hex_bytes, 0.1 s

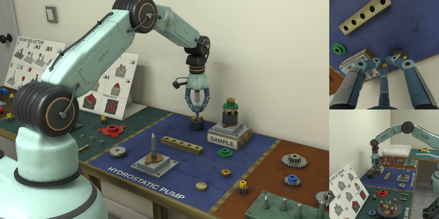R 110 546 1328, 1 100 0, 9 0 100, 8, tips 0 -10 146, 10 6 146, -12 7 146. Base. Camera 657, -1 38 93, 100 3 0

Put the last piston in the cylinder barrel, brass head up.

7F49197FA8137EC81AFFF8008008007F37F37F380D800800800800800
